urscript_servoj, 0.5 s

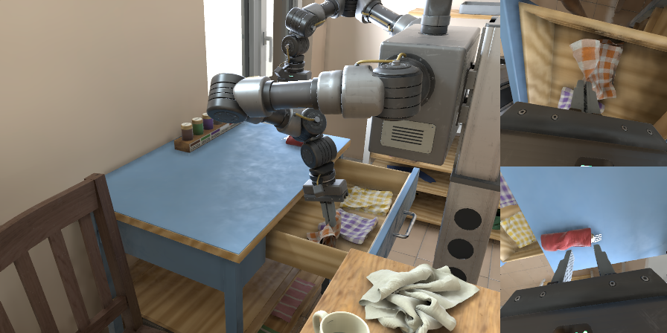R joints 114 26 -114 108 -72 16 79, 508 -203 920, 0 -1 -100, 100 1 0, 38. L joints 85 13 -129 142 -58 -23 120, 212 173 725, -23 0 -97, 97 1 -23, 3. Torso joints 651. Base. Camera -115 1179 1385, 46 -78 -43, -87 -50 -1
servoj([1.9816, 0.4616, -1.9869, 1.8768, -1.2560, 0.2819, 1.3735]) # right
rq_move(167) # right
servoj([1.4866, 0.2318, -2.2563, 2.4797, -1.0152, -0.3929, 2.0919]) # left
rq_move(249) # left
set_torso([0.651])
set_base([0.000, 0.000, 0.0000])

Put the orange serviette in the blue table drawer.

servoj([1.9807, 0.4613, -1.9870, 1.8775, -1.2555, 0.2805, 1.3746]) # right
servoj([1.3111, 0.2185, -2.2633, 2.4432, -1.0770, -0.5094, 2.1009]) # left
rq_move(255) # left
set_base([0.000, 0.000, -0.0003])
